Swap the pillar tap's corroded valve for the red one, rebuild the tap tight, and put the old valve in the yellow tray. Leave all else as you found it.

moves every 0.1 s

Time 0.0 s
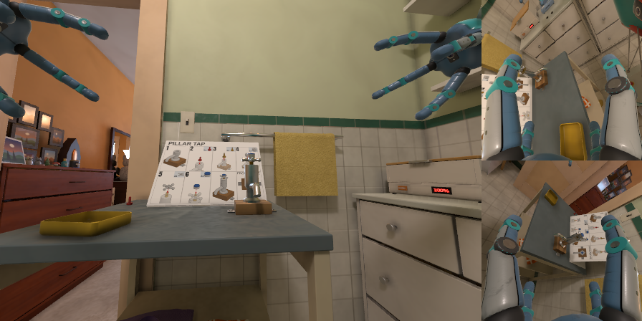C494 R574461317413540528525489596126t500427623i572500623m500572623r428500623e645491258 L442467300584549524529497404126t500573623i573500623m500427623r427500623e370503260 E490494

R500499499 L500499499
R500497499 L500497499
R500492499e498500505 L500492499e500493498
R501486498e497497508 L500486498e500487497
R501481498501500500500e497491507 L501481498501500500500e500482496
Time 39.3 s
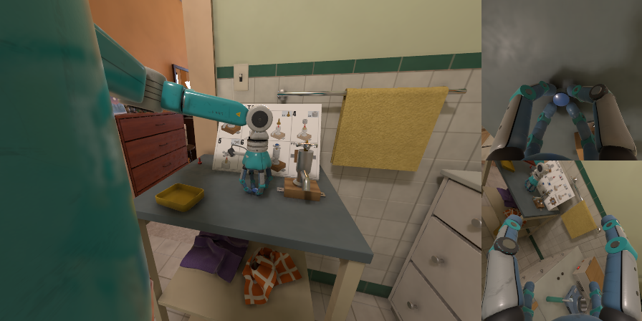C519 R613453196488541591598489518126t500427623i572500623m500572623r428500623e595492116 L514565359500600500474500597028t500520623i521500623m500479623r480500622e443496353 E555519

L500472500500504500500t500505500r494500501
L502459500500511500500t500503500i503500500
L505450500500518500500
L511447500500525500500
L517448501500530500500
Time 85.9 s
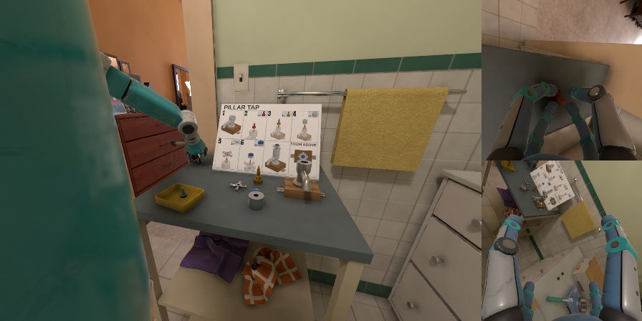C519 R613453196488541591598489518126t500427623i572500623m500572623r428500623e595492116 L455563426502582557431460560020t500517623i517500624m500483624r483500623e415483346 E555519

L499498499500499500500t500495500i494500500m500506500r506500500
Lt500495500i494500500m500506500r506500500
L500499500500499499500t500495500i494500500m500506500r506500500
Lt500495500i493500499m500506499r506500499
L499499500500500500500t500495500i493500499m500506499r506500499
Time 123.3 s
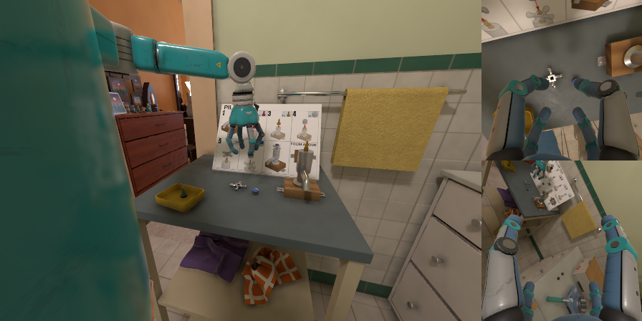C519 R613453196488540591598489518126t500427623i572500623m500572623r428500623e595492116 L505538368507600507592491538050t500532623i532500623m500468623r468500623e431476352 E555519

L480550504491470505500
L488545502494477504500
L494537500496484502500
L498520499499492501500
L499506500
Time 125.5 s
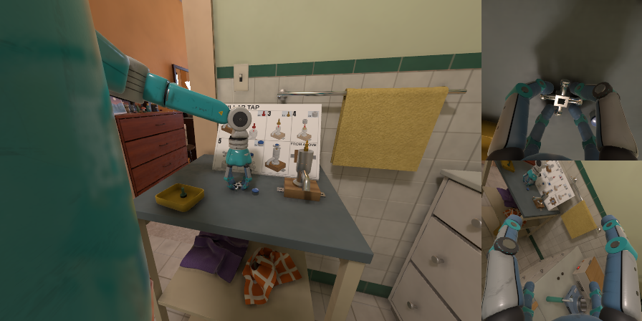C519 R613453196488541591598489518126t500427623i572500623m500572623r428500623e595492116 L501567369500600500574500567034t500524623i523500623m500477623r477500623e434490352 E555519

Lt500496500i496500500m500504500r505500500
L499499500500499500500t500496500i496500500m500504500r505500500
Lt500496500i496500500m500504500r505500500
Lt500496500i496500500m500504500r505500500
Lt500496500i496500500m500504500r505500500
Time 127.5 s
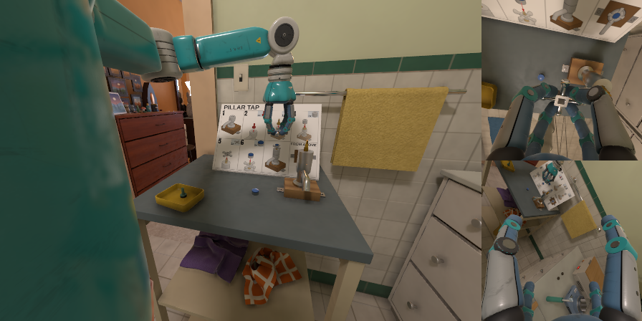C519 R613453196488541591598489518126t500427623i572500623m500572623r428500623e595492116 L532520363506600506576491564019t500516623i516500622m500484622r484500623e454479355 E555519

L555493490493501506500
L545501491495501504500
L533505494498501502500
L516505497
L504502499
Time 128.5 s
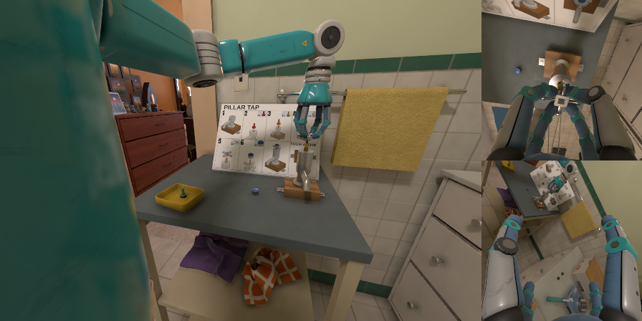C519 R613453196488541591598489518126t500427623i572500623m500572623r428500623e595492116 L550524360500600500577500564019t500516623i516500622m500484622r484500623e479482351 E555519

L499510498
L499510499
L500511499
L500510499
L500509500
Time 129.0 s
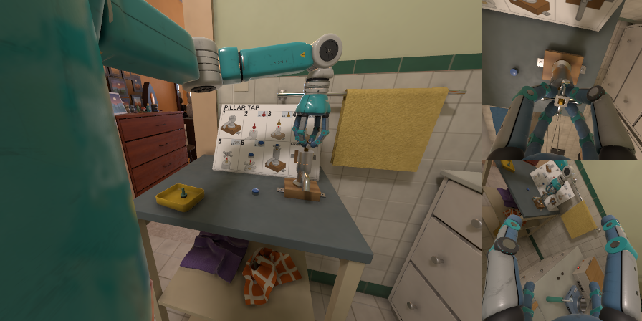C519 R613453196488541591598489518126t500427623i572500623m500572623r428500623e596492116 L550530360500600500576500565019t500516623i516500622m500484622r484500623e479485351 E555519

hold
hold
hold
Lt500492496i489500495m499510495r512500494
L501499500t500497499i496500499m500504499r504500499
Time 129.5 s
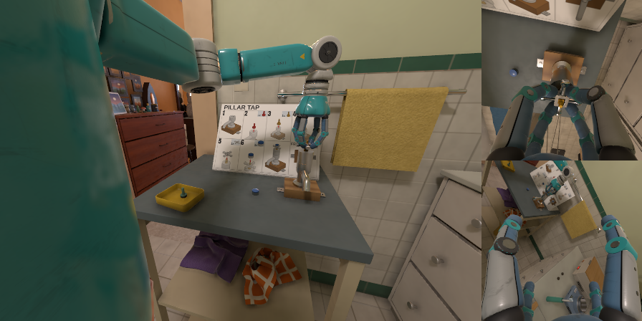C519 R613453196488541591598489518126t500427623i572500623m500572623r428500623e595492116 L550530360500600500576500565019t500516623i517500622m500483622r484500623e479485351 E555519

L501499500500499499500t500501500i501500500m500499500r499500500
Lt500502500i502500500m500498500r498500500
L501498500t500503500i503500500m500497500r497500500
L501495500t500504500i504500500m500496500r496500500
L500485500t500505500i505500500m500495500r493500500
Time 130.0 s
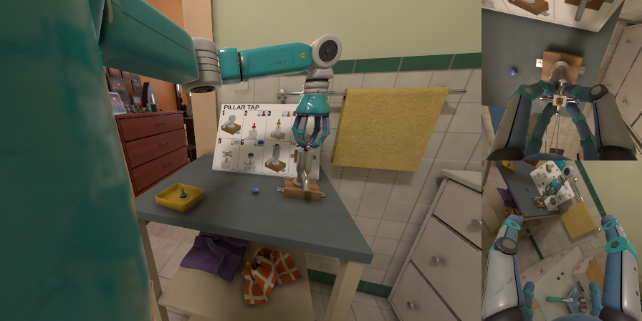C519 R613453196488541591598489518126t500427623i572500623m500572623r428500623e595492116 L550529360500600500576500565028t500520623i521500623m500479623r480500623e478485351 E555519

L498476499500499500500t500504500m500495500
L490476499500495500500t500503500i502500500m500498500r496500500
L479484499500490501500r499500500
L462494499500481501500
L450502498500472500500
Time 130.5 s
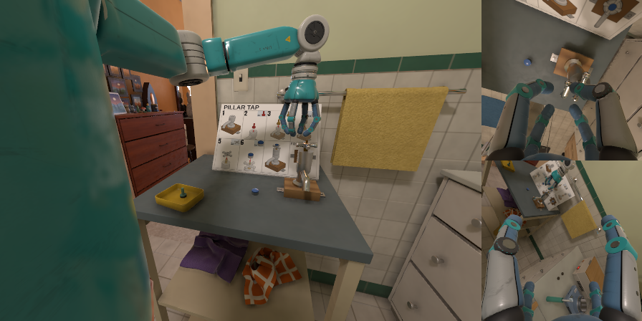C519 R613453196488541591598489518126t500427623i572500623m500572623r428500623e595492116 L538521359500600500560500580034t500524623i524500623m500476623r476500623e470481354 E555519

L449512498500465500500
L453522498500462500500
L461533498500460500500
L469540498500460500500
L477546498499462501500
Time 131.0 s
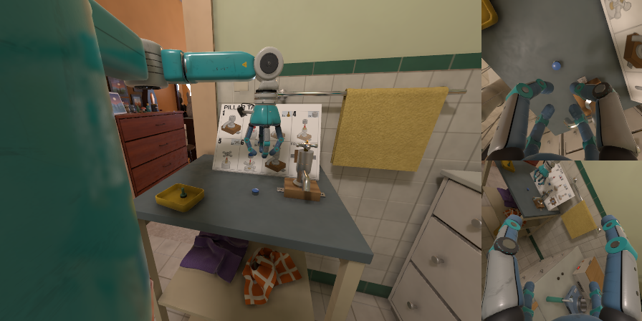C519 R613453196488541591598489518126t500427623i572500623m500572623r428500623e595492116 L517538359500600500492500600034t500524623i524500623m500476623r476500623e446483355 E555519

L484549499499465500500
L491545499500472500500
L496536499500481500500
L499520499500490500500
hold
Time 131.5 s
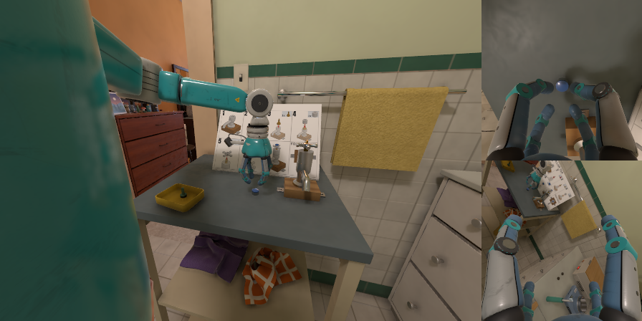C519 R613453196488541591598489518126t500427623i572500623m500572623r428500623e595492116 L514557359500600499456501590034t500524623i524500623m500476623r476500623e442492354 E555519

hold
hold
L500507500
L500515500
L499518500
L500516500
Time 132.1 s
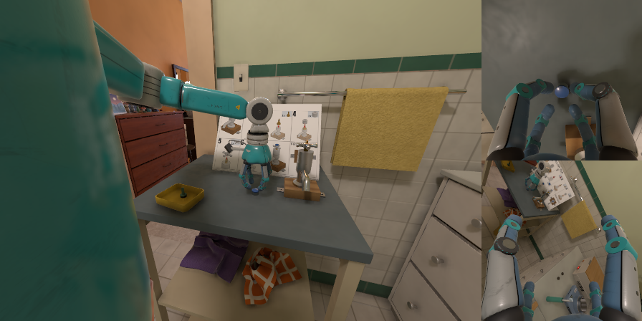C519 R613453196488541591598489518126t500427623i572500623m500572623r428500623e595492116 L514562359500600500456500590034t500524623i524500623m500476623r476500623e443494354 E555519

L500512499
L499507499
L499502500
L500500500
hold
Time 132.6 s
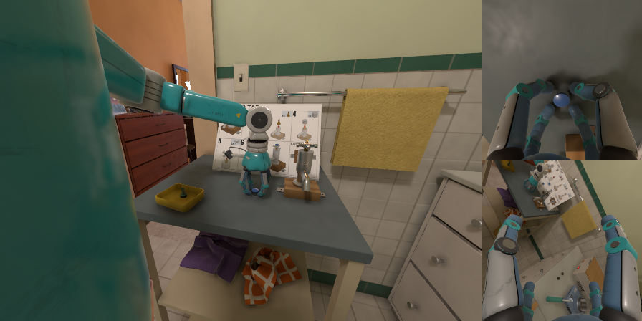C519 R613453196488541591598489518126t500427623i572500623m500572623r428500623e595492116 L514567359500600500456500590034t500524623i524500623m500476623r476500623e443497353 E555519

hold
Lt500496500i496500500m500503500r504500500
Lt500489500i489500500m500511500r511500500
Lt500496499i494500498m500505499r506500498
L499498500500499500500t500498500i498500500m500502500r502500500
Lt500496500i495500500m500505500r505500500
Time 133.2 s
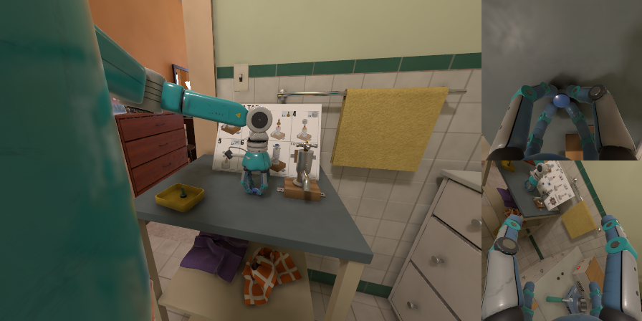C519 R613453196488541591598489518126t500427623i572500623m500572623r428500623e595492116 L514566359500600500455500589023t500518623i518500622m500482622r482500622e443497353 E555519

Lt500496501i502500501m500503501r503500501
L500499499t500496500m500504500r504500500
Lt500496498i493500497m500506497r506500497
L500500499500501500500t500490494i483500492m500516491r515500491
L499497500t500488493i481500491m500517490r517500490
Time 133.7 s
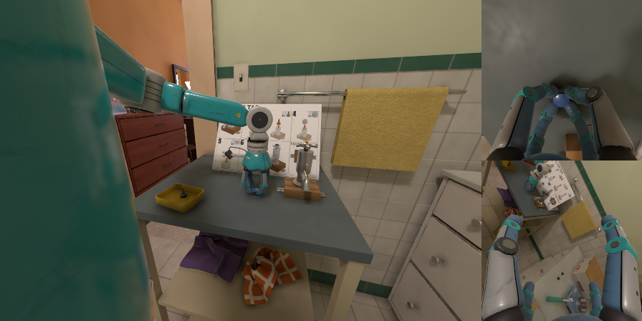C519 R613453196488541591598489518126t500427623i572500623m500572623r428500623e595492116 L514566359500600500456500590017t500515623i516500623m500484623r485500623e444497353 E555519

L500483500501498500500i484500492r516500491
L501467500501495500500r515500492e498481503
L503455500500491500500
L505449500500488500500
L509447501500485500500
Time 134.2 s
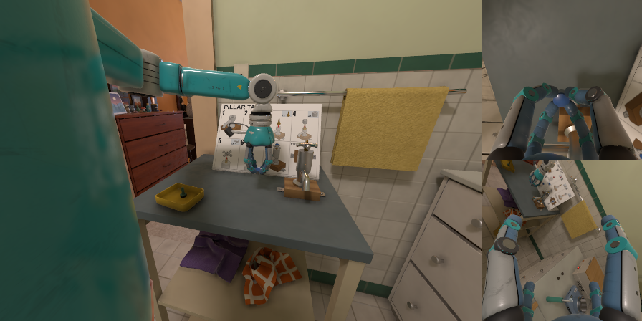C519 R613453196488541591598489518126t500427623i572500623m500572623r428500623e595492116 L516546359500600500443500582016t500515623i515500623m500485622r485500622e443488354 E555519

L514448501500483500500
L521451501500482501500
L527455501500482501500
L535462501500483500500
L540470501500484500500
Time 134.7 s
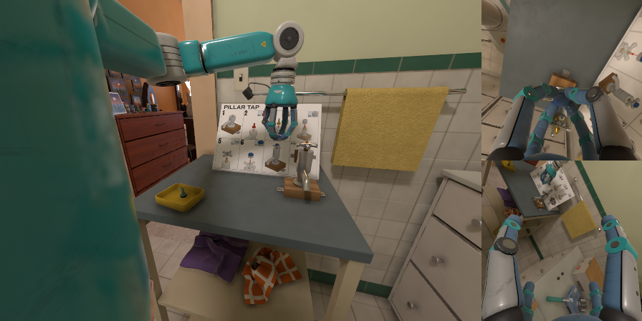C519 R613453196488541591598489518126t500427623i572500623m500572623r428500623e595492116 L531522359500600500419500559016t500515623i515500623m500485622r485500622e457481355 E555519

L545481501500485500500
L545491502501487500500
L536501501501491500500t500488493i483500491m499517490r516500491
L523506500501495500500t500487492i481500489m499519489r518500489
L511506500500498499500t500488493i483500491m499517491r516500491
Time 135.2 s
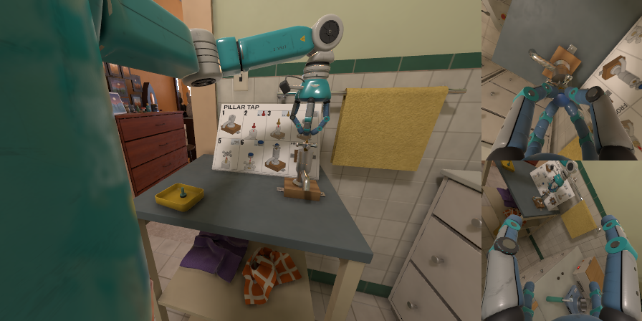C519 R613453196488541591598489518126t500427623i572500623m500572623r428500623e595492116 L549521359499600500410499544016t500514622i515500622m500485622r486500622e478481351 E555519

L503502500t500489494i485500492m499516492r515500492
Lm499516491
Lm499516491
hold
hold
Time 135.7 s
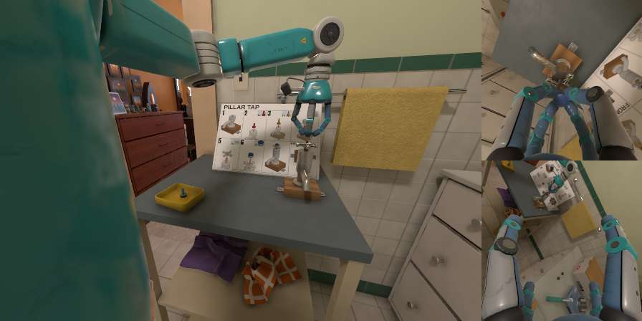C519 R613453196488541591598489518126t500427623i572500623m500572623r428500623e595492116 L550521360500600500410500543016t500514622i515500622m500485622r485500622e479482351 E555519

L499503499
L498506499
L498508500
L499507500
L500504499
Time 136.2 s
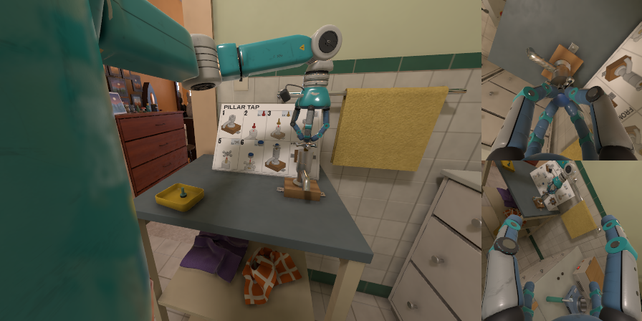C519 R613453196488541591598489518126t500427623i572500623m500572623r428500623e595492116 L549525360500600500410500543016t500515622i515500622m500485622r485500622e478483351 E555519

L500501499500504500500m499516491
L499500500500524500500m499516491
L499500500500547500500t500488494i484500492m499517491r516500492
L499500500500558500500t500487493i481500490m499519489r518500490
L499499500500560500500t500485491i479500488m499521487r520500488
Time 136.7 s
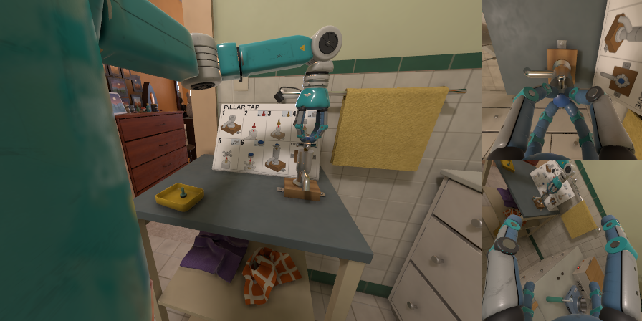C519 R613453196488541591598489518126t500427623i572500623m500572623r428500623e595492116 L549525360500600500458500591016t500515622i515500622m500485622r485500622e478483352 E555519

L500499500499560500500t500484491i478500487m499522487r521500487
L500500500499560500500m498522487
L499500500500560500500m498522487
L499499500500560499500m498522487
L500499500500560499500m498522487
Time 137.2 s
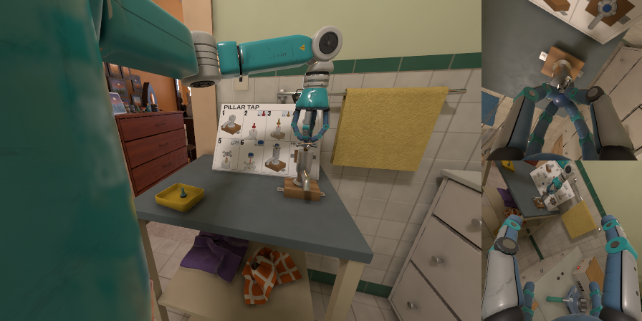C519 R613453196488541591598489518126t500427623i572500623m500572623r428500623e595492116 L550525360500600500564500577016t500514622i515500622m500485622r485500622e478482352 E555519

L500499500500560500500m498522487
L499499500500560500500m498522487
L500499500499560500500m498522487
L500499500499560500500m498522487
L499499500499560499500m498522487
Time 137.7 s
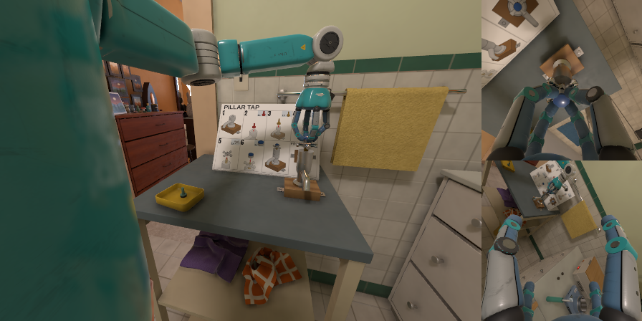C519 R613453196488541591598489518126t500427623i572500623m500572623r428500623e595492116 L550525360500600500597500476016t500514622i515500622m500485622r485500622e478481352 E555519

L499499500499560499500m498522487
L499499500500560500500m498522487
L500499500500560500500i479500488m498522487
L500499500499560500500m498522487
L499499500499560500500m498522487
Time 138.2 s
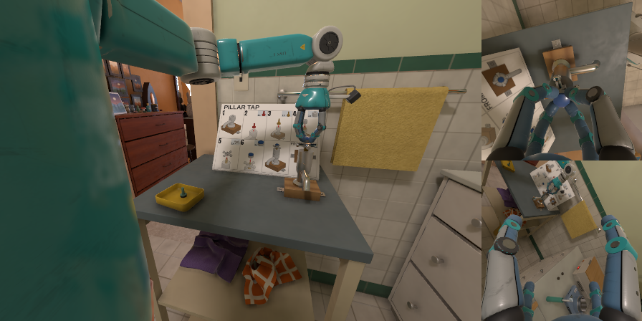C519 R613453196488541591598489518126t500427623i572500623m500572623r428500623e595492116 L550525359500600500521500402016t500514622i515500622m500485622r485500622e478480352 E555519

L499499500500560500500m498522487
L500499500500560500500m497522487
L499499500499560500500m497522487
L499499500499560500500t499484491m497522487
L500499500499556500500t499484491m497522487
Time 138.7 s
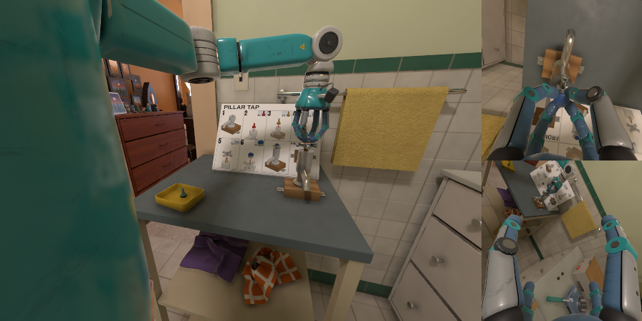C519 R613453196488541591598489518126t500427623i572500623m500572623r428500623e595492116 L549525360500600500421500438016t500514622i515500622m500485622r485500622e478480352 E555519

L499499500500535500500t499484491m497522487
L499499499500513500500t499486492i482500490m497518489r518500490
Lt499489494i486500493m497515492r515500493
Lt499489494m497515492
Lt500492495i489500495m498512494r512500494
Lt500497498i496500498m499504498r504500498
L500499500500499500500t500501500i501500500m500499500r500500499
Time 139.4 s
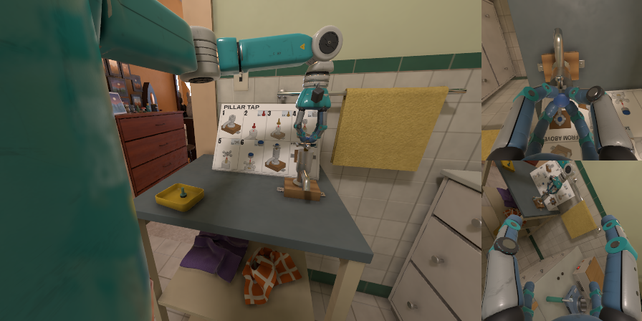C519 R613453196488541591598489518126t500427623i572500623m500572623r428500623e595492116 L549525359500600500410500456017t500515622i516500623m500484622r485500623e478480352 E555519

Lt500502500i502500500m500498500r498500500
L499499499500495500500t500503500i503500500m500497500r497500500
L500499499500475500500t500504500i504500500m500496500r496500500
L500499500500453500500t500505500i504500500m500495500r495500500
L500498500501442500500i504500500
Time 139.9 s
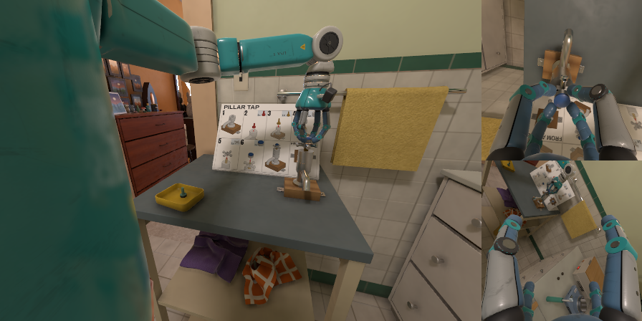C519 R613453196488541591598489518126t500427623i572500623m500572623r428500623e595492116 L550526359500600500432500426027t500520623i520500623m500480622r481500623e478480352 E555519

L499498499501440500500
L499498499501441500500t500501501m500499501
L499499500501441500500
L500499500501440500500
L500499500500440500500
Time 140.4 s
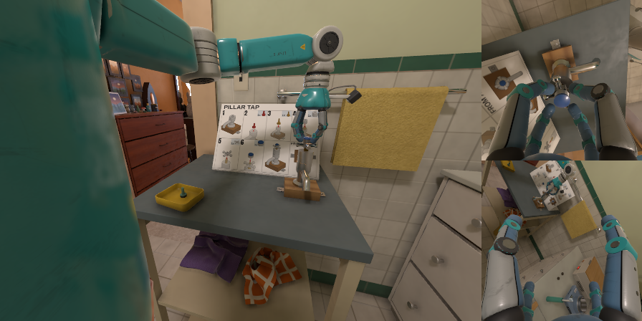C519 R613453196488541591598489518126t500427623i572500623m500572623r428500623e595492116 L550525359500600500536500407032t500522623i522500623m500477623r478500623e478480352 E555519

L499499500500440500500
L499498499501440500500
L499498499501440500500
L499498500501440500500
L499499500501440500500
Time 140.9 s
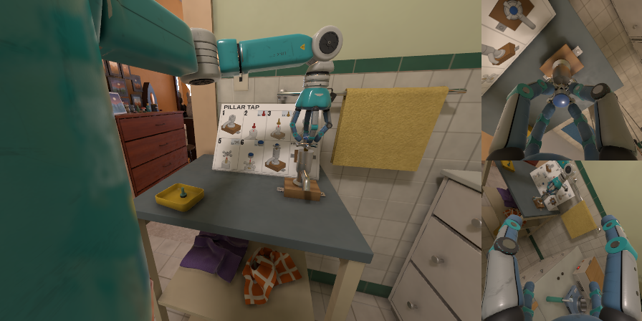C519 R613453196488541591598489518126t500427623i572500623m500572623r428500623e595492116 L550525360500600500600500492032t500522623i522500623m500477623r478500623e478481352 E555519

L499499500501441500500
L499498499500441500500
L500498499500440500500
L500499499500440500500
L499499499501440500500
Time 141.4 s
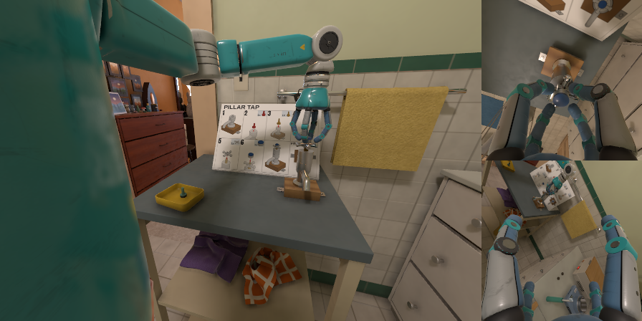C519 R613453196488541591598489518126t500427623i572500623m500572623r428500623e595492116 L550525359500600500551500586032t500522623i522500623m500477623r478500623e478481352 E555519

L499498500501440501500
L499498500500440500500
L500498499500441500500e501506499
L499498500501441500500
L499499500501440500500
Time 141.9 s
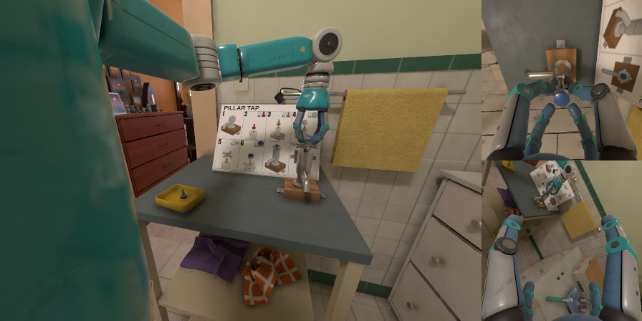C519 R613454196488540591598489518126t500427623i572500623m500572623r428500623e595492116 L550526359500600500445500583031t500522623i522500623m500477623r478500623e478484351 E555519

L500499499500444500500
L500499499500465500500
L499499500500487500500
hold
hold
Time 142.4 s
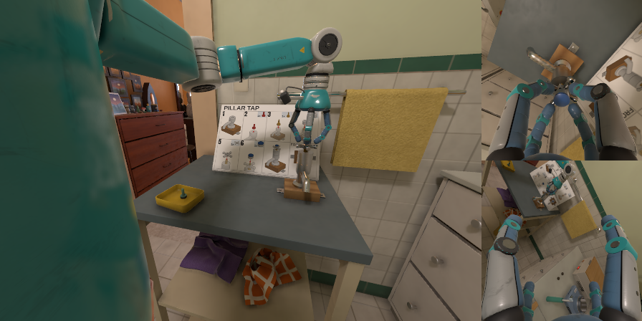C519 R613454196488541591598489518126t500427623i572500623m500572623r428500623e595492116 L550526360500600500410500543031t500522623i522500623m500477623r478500623e478484351 E555519

Lt500495500i497500501m500505500r503500501
Lt500494500i490500501r509500501
Lm500506499r505500500
Lt500494500i494500500m500506500r506500500
Li498500499m500505500r504500499
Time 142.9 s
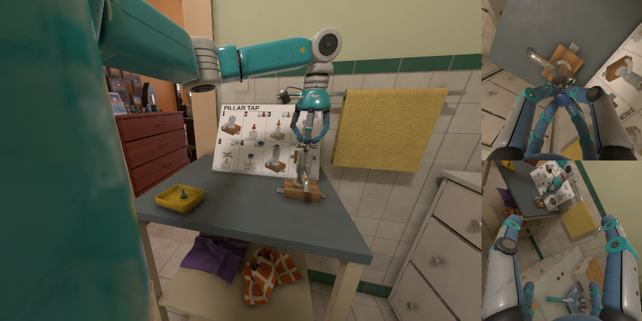C519 R613454196488541591598489518126t500427623i572500623m500572623r428500623e595492116 L550526359500600500410500543020t500516624i516500625m500483623r483500624e478484351 E555519

L500498500500504500500t500495497i491500495m500506497r509500496
L500498500500525500500t500491494i484500491m500512493r515500492
L500499499500547500500t500489493i481500490m500515491r516500491
L500498499500558500500i481500490r516500491
L500497499500560500500t500488494i480500489m500516491r518500490
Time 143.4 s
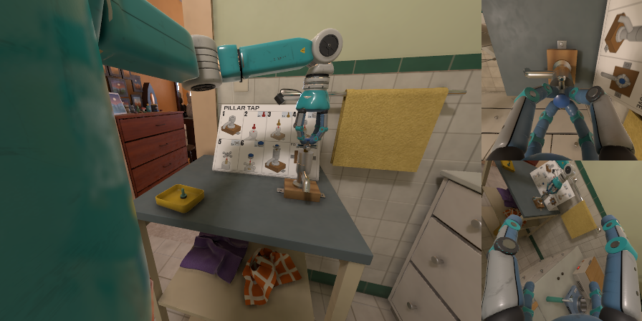C519 R613454196488541591598489518126t500427623i572500623m500572623r428500623e595492116 L550527359500600500459500591016t500515623i515500623m500485622r486500623e478484351 E555519

L500497499499560499500t500487493i478500488m500518490r520500489
L500497500499560499500t500485492i476500486m500520488r522500487
L499496500500560500500t500485491i475500485m500521487r523500486
L499496499500560500500
L500496499499560500500
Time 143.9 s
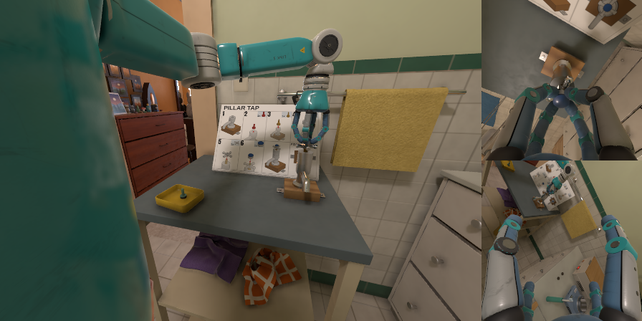C519 R613454196488541591598489518126t500427623i572500623m500572623r428500623e595492116 L549527359500600500564500577015t500514622i514500623m500485622r486500622e478483351 E555519

L499496499499560499500
L499496499500560499500
L499496500500560499500
L500496500499560500500
L500496500499560500500
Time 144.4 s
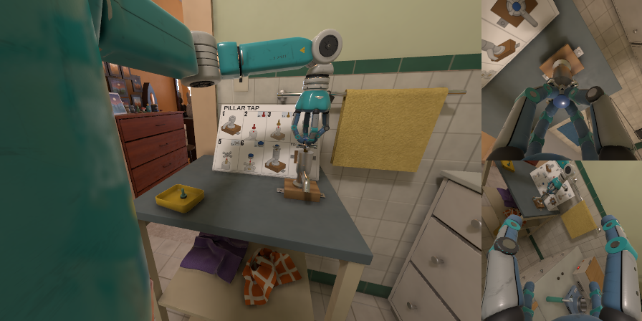C519 R613454196488541591598489518126t500427623i572500623m500572623r428500623e595492116 L550527359500600500597500476015t500514622i514500623m500485622r486500623e478482351 E555519

L499496500500560500500
L499496500500560499500
L500496500499560499500
L500496500499559500500
L500496500500559500500
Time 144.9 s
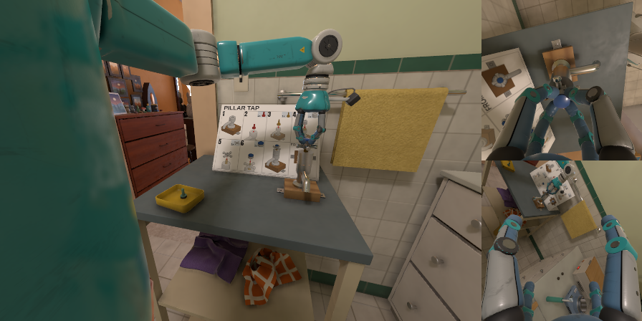C519 R613454196488541591598489518126t500427623i572500623m500572623r428500623e595492116 L550527359500600500521500402016t500514622i514500623m500485622r486500623e478481351 E555519

L500497500500560500500
L500497500499560499500
L500496500499560500500
L500496500500560500500
L500497499500556500500
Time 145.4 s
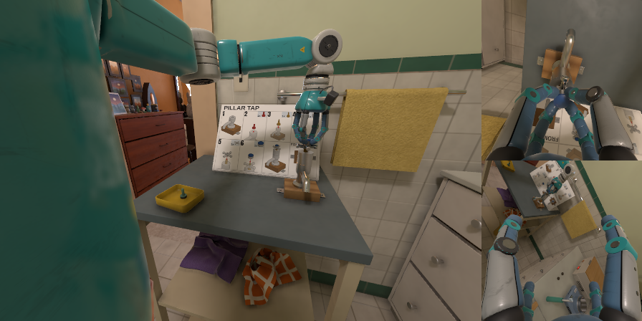C519 R613454196488541591598489518126t500427623i572500623m500572623r428500623e595492116 L549527359500600500421500438015t500514622i514500623m500486622r486500623e478481352 E555519

L500496499500535499500
L500496500500513500500
Lt500487492i478500487m501519488r521500487
L500496499500500500500t500485492i476500486m501521487r523500486
Lt500489494i482500490m501516491r518500490
Lt500496498i493500497m500506497r507500497
